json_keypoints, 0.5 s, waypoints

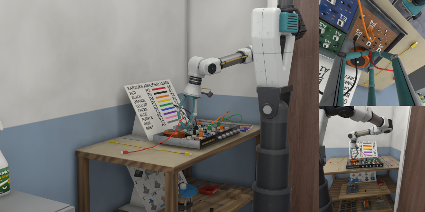R 502 -207 927, 15 13 -98, -9 99 12, 3, tips 0 -16 198, 3 1 198, -4 1 198. Base. Camera -606 1649 1345, 55 -82 -15, -83 -56 0
{"arm": {"points": [483.4, -222.4, 1044.9, 502.7, -217.8, 926.0, 500.6, -195.2, 928.7], "thumb": [0.0, -16.0, 198.1], "index": [3.1, 1.5, 198.5], "middle": [-3.9, 1.2, 198.2]}, "base": [0.0, 0.0, 0.000]}

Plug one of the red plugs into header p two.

{"arm": {"points": [479.8, -233.1, 1023.0, 497.6, -241.7, 902.1, 495.9, -192.5, 908.5], "thumb": [0.0, 5.8, 190.3], "index": [-25.4, -14.3, 182.7], "middle": [24.7, -14.6, 182.3]}, "base": [0.0, -0.1, 0.000]}
